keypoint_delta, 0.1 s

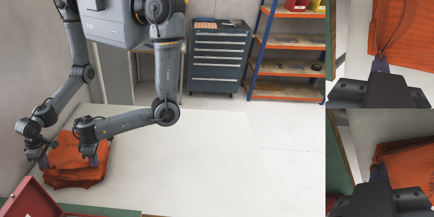R -521 745 614, 0 100 -5, -5 5 100, 4. L -307 744 627, 0 100 -5, -5 5 100, 3. Base. Camera 869, 0 58 81, 100 0 0

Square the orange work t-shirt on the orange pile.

R500502500500500504500500495 L500502500500500495500500504 B500500500
